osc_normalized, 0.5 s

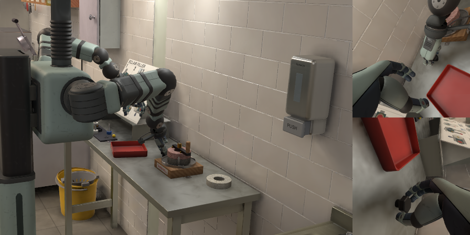R 522 173 773, 43 -9 -90, 24 97 2, 34, tips 12 15 105, 20 63 106, 4 61 105, -8 36 48. L 431 293 912, 0 0 -100, -91 42 0, 50, tips 13 -8 104, 20 -71 105, 6 -70 105, -9 -34 55. Base. Camera -336 -1463 1394, 47 85 -25, 88 -47 5

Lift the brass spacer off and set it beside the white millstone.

[0.000, 0.004, 0.032, 0.000, 0.000, 0.000, -0.08, 0.000, 0.000, 0.000, -0.006, 0.003, 0.000, 0.006, 0.002, 0.000, 0.000, -0.006, 0.023, 0.000, 0.000, 0.000, 0.000, 0.000, 0.000, -0.25, 0.000, 0.000, 0.000, 0.000, 0.000, 0.000, 0.000, 0.000, 0.000, 0.000, 0.000, 0.000, 0.000, 0.000, 0.000]
